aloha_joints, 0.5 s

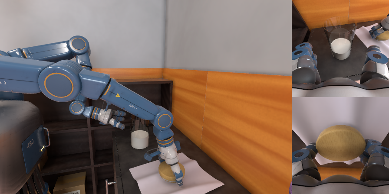R joints 5 87 -8 34 -15 44 -88, 693 -200 42, 24 0 -97, 0 100 0, 90, tips 0 -57 116, 16 56 117, -16 55 117. L joints 0 67 0 123 -1 -78 69, 535 75 146, 93 -13 -34, -14 -99 0, 115, tips 0 72 116, 15 -71 117, -15 -70 117. Torso joints 86. Camera 468 -641 429, 26 94 -22, 96 -27 0
[0.000, 1.167, -0.004, 2.149, -0.011, -1.369, 1.202, 1.00, 0.000, 0.072, 0.116, 0.015, -0.071, 0.117, -0.015, -0.070, 0.117, 0.090, 1.526, -0.141, 0.588, -0.258, 0.766, -1.531, 0.79, 0.000, -0.057, 0.116, 0.016, 0.056, 0.117, -0.016, 0.055, 0.117, 0.086]

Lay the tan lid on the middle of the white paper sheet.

[-0.010, 1.131, 0.003, 2.178, 0.018, -1.331, 1.190, 1.00, 0.000, 0.072, 0.116, 0.015, -0.070, 0.118, -0.015, -0.070, 0.118, 0.101, 1.567, -0.140, 0.544, -0.259, 0.762, -1.534, 0.79, 0.000, -0.059, 0.116, 0.016, 0.057, 0.117, -0.016, 0.056, 0.117, 0.086]
